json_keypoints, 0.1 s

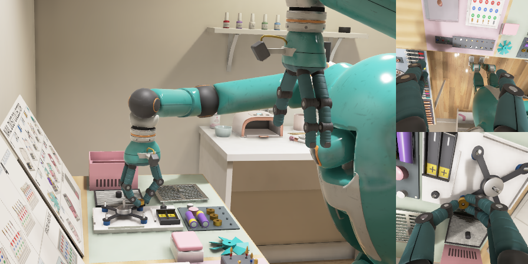R 549 -185 42, 1 -1 -100, 96 27 1, 9, tips 0 -14 144, 12 13 146, -12 12 146. L 383 302 319, 0 0 -100, 0 -100 0, 126, tips 0 75 145, 12 -74 147, -12 -74 147. Base. Camera 746 1070 481, -25 -95 -21, -97 25 4
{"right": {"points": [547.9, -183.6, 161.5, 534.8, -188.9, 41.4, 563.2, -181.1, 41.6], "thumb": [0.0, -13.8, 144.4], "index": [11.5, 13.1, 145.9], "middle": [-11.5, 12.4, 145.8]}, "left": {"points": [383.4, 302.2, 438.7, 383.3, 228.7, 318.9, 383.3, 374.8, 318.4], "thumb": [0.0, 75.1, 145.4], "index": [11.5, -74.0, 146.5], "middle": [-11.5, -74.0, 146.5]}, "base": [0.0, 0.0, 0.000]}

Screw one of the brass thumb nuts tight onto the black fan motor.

{"right": {"points": [548.0, -181.6, 162.5, 538.8, -180.9, 42.5, 558.4, -184.7, 42.6], "thumb": [0.0, -2.7, 139.4], "index": [11.5, 5.0, 142.8], "middle": [-11.5, 3.4, 141.9]}, "left": {"points": [383.3, 302.4, 438.8, 383.3, 228.8, 319.1, 383.3, 374.9, 318.5]}, "base": [0.0, -0.1, 0.000]}
